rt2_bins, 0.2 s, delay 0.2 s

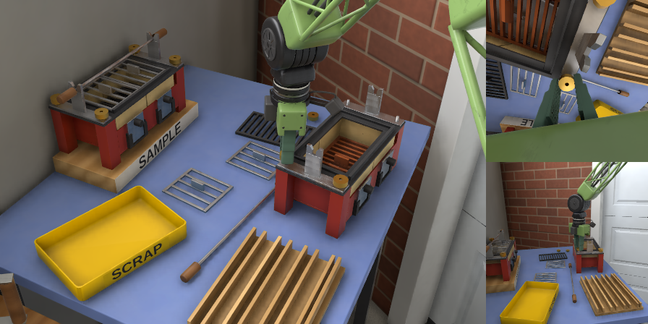R 867 19 132, 0 0 -100, -94 34 0, 24. Base. Camera 65 416 797, 74 -29 -60, -35 -94 1

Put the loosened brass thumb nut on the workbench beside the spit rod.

0 128 128 139 128 128 127 255 128 128 128
